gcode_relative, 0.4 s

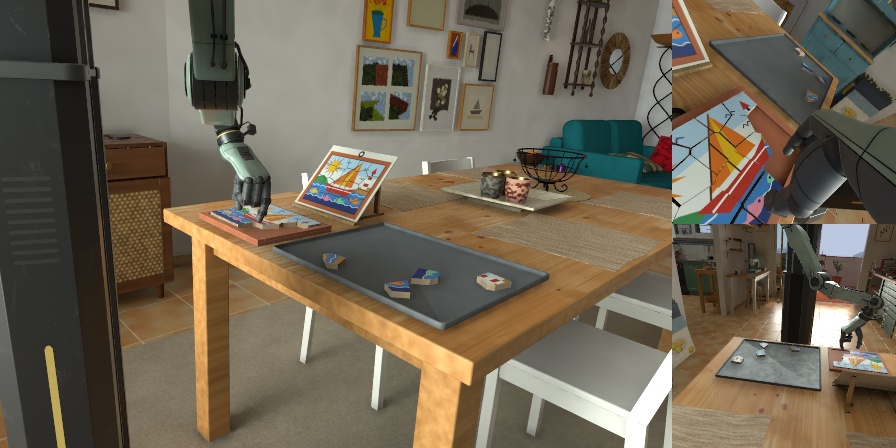R 224 498 59, -6 13 -99, 45 -88 -14, 40, tips 19 15 149, 19 97 150, 8 52 89, -13 49 80. Base. Camera -23 -691 371, 36 89 -27, 93 -36 5

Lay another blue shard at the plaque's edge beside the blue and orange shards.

G91 G1 X43.0 Y-62.7 Z10.0 A-0.9 B-0.4 C18.3 S40.6
